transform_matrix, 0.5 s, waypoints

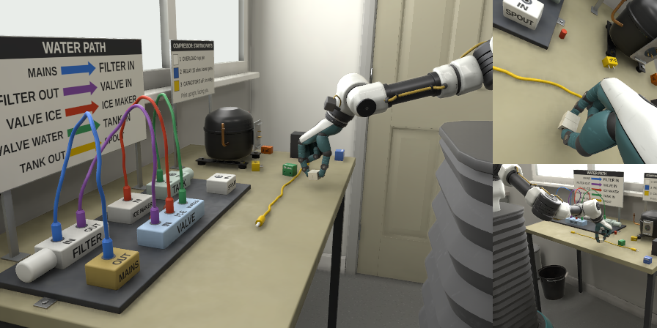R 376 -482 40, -10 12 -99, 94 -31 -13, 11, tips 17 29 124, 16 64 125, 7 45 63, -10 42 56, -22 41 51. Base. Camera 250 613 353, 26 -93 -26, -96 -27 0
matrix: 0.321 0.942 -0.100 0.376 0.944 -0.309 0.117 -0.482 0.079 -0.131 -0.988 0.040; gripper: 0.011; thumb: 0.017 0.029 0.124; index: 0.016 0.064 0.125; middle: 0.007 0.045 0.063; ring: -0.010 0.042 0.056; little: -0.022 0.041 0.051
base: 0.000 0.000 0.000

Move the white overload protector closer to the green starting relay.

matrix: 0.646 0.763 0.011 0.363 0.758 -0.643 0.115 -0.496 0.094 -0.066 -0.993 0.038; gripper: 0.000; thumb: 0.017 0.043 0.120; index: 0.018 0.050 0.120; little: -0.021 0.041 0.052
